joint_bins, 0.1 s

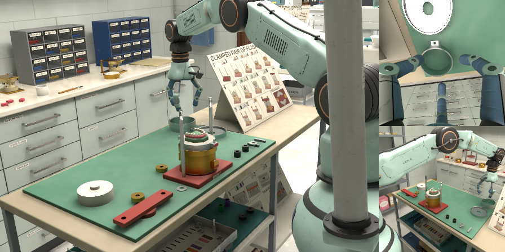R joints 21 53 49 3 72 -73, 616 -241 110, 0 0 -100, 63 78 0, 73, tips 0 -44 147, 38 22 147, -38 22 146. Torso joints 290. Base. Camera -246 839 499, 58 -75 -32, -80 -60 -4

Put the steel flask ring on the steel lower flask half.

128 134 121 128 128 125 131 128 128 128 128 128 128 128 128 128 128 128 128 128
